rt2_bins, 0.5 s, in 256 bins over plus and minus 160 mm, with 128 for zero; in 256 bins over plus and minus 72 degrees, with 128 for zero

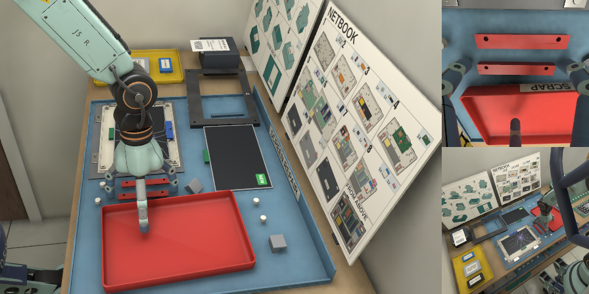R 340 -54 27, -1 -14 -99, 81 -58 8, 133, tips 0 -75 147, 64 38 147, -65 37 147. Base. Camera 297 -645 662, 25 73 -64, 96 -28 6

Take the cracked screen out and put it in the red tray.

0 128 128 149 128 128 128 16 128 128 128 128 128 128 128 128 128 128 128 128
